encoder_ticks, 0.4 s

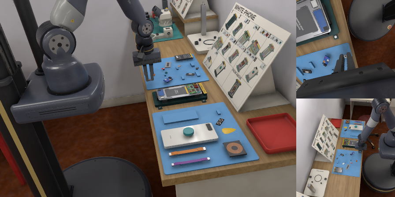R joints -22 42 116 0 21 111, 361 120 42, 1 0 -100, -100 -1 -1, 11. Torso joints 505. Base. Camera 316 -914 593, 2 85 -53, 99 -10 -12
1802,2531,3365,2049,2288,3307,11,505,0,0,2048

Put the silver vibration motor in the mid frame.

1945,2473,3375,2053,2336,3161,8,505,0,0,2048
